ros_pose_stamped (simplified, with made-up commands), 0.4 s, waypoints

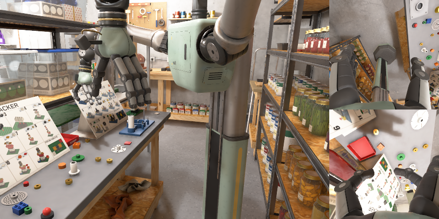R 529 -283 232, 16 10 -98, -56 83 -1, 41, tips 0 -30 129, 23 103 129, 0 29 130, -23 100 131. L 470 394 392, -1 -1 -100, 54 -84 1, 126, tips 0 76 145, 23 -74 147, 0 -74 147, -23 -74 147. Base. Camera 558 951 502, -34 -91 -25, -94 35 1
right_pose: {position: {x: 0.5287, y: -0.2834, z: 0.2317}, orientation: {x: -0.294, y: 0.951, z: 0.026, w: 0.095}}
right_gripper: {position: 0.0413}
right_thumb: {thumb_x: 0.0000, thumb_y: -0.0303, thumb_z: 0.1288}
right_index: {index_x: 0.0230, index_y: 0.1027, index_z: 0.1291}
right_middle: {middle_x: 0.0000, middle_y: 0.0287, middle_z: 0.1305}
right_ring: {ring_x: -0.0230, ring_y: 0.1003, ring_z: 0.1312}
left_pose: {position: {x: 0.4699, y: 0.3939, z: 0.3925}, orientation: {x: 0.959, y: 0.284, z: -0.005, w: 0.005}}
left_gripper: {position: 0.1261}
left_thumb: {thumb_x: 0.0000, thumb_y: 0.0757, thumb_z: 0.1449}
left_index: {index_x: 0.0230, index_y: -0.0740, index_z: 0.1466}
left_middle: {middle_x: 0.0000, middle_y: -0.0740, middle_z: 0.1465}
left_ring: {ring_x: -0.0230, ring_y: -0.0740, ring_z: 0.1465}
base: {forward: 0.0000, left: 0.0000, turn_left: 0.000}

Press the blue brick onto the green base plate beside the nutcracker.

right_pose: {position: {x: 0.5229, y: -0.2883, z: 0.2334}, orientation: {x: -0.293, y: 0.951, z: 0.027, w: 0.098}}
right_thumb: {thumb_x: 0.0000, thumb_y: -0.0304, thumb_z: 0.1288}
right_index: {index_x: 0.0230, index_y: 0.1028, index_z: 0.1293}
right_middle: {middle_x: 0.0000, middle_y: 0.0291, middle_z: 0.1303}
right_ring: {ring_x: -0.0230, ring_y: 0.1033, ring_z: 0.1284}
left_pose: {position: {x: 0.4637, y: 0.3888, z: 0.3971}, orientation: {x: 0.959, y: 0.283, z: -0.002, w: 0.003}}
base: {forward: 0.0245, left: 0.0495, turn_left: 0.123}
